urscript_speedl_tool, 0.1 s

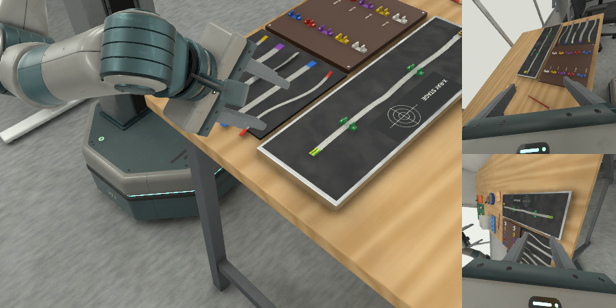R 24 460 509, 52 71 47, -53 70 -48, 57. L 368 411 1066, -5 57 -82, -91 30 27, 128. Camera 1394, -5 75 67, 100 6 0

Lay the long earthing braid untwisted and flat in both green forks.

speedl(in_tool([-0.002, 0.000, -0.004, 0.00, 0.00, 0.00]), a=5) # right
rq_move(141) # right
speedl(in_tool([0.000, 0.000, 0.000, 0.00, 0.00, 0.00]), a=5) # left
rq_move(0) # left
